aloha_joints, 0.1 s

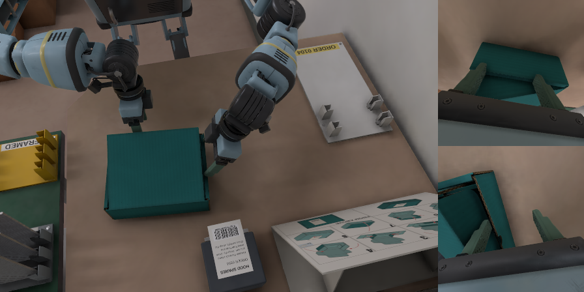R joints 121 22 -94 102 79 -85 -3, 515 -59 82, 18 -2 -98, -98 13 -18, 75. L joints 107 20 -68 60 92 -86 -63, 640 97 89, -6 -42 -91, 99 -16 1, 85. Torso joints 359. Base. Camera 1015 36 799, -48 11 -87, 23 97 0
[1.867, 0.351, -1.190, 1.042, 1.612, -1.497, -1.101, 0.77, 2.107, 0.390, -1.646, 1.773, 1.379, -1.481, -0.045, 0.68, 0.359, 0.000, 0.000, 0.000]

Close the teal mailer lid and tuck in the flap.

[1.870, 0.342, -1.194, 1.025, 1.614, -1.508, -1.102, 0.77, 2.075, 0.380, -1.687, 1.738, 1.341, -1.430, -0.056, 0.68, 0.357, 0.000, 0.000, 0.000]
